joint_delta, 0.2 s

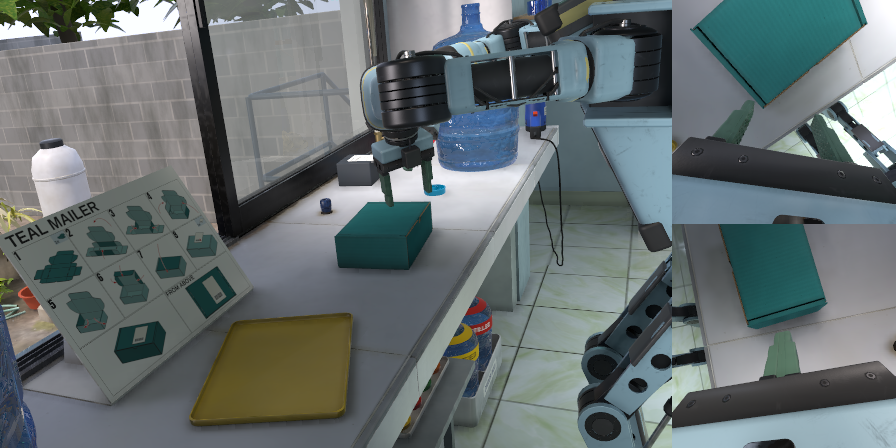R joints 115 45 -102 102 100 -52 -38, 524 -129 150, 10 47 -87, 100 -4 9, 0. L joints 116 43 -99 116 90 -68 25, 447 126 159, 4 -24 -97, -74 -66 14, 76. Torso joints 426. Base. Camera 62 1327 524, 40 -86 -31, -92 -38 -11

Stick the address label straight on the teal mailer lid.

R499519488481425527527500 L451506526426519559226494 B500500500
